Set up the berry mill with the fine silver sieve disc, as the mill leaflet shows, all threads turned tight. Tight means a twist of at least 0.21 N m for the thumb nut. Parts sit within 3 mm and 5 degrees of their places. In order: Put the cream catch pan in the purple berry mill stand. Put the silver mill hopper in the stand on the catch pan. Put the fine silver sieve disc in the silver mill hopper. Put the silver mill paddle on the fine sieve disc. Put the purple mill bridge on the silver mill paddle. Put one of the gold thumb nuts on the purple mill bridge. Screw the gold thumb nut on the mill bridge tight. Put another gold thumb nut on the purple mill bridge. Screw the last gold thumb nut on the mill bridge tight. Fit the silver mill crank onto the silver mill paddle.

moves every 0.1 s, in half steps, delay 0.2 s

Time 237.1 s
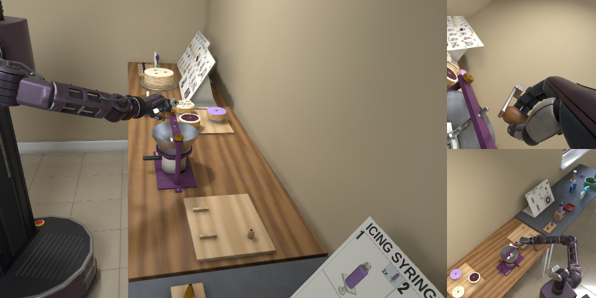C529 R461616502551575543537436567018t513524604i520555606m506555605r492535547l482535543e380575432

R502466504483488469500
R504468504483488469500
R506466504483488469500
R508468506483486471500
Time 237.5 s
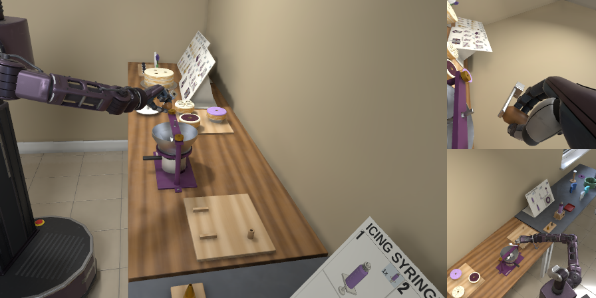C529 R462607502564567539514441579018t513524604i520555606m506555605r492535547l482535543e380571432

R510470506483486471500
R516480508483488471500
R520490509485488470500
R520508509485488470500
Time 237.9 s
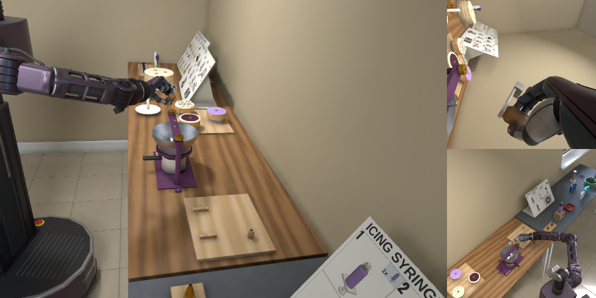C529 R465601503573557538493451587018t513524604i520555605m506555605r492535547l482535543e381568433

R514522506483488471500
R510530506483488471500
R506534504483488471500
R504534502483488469500
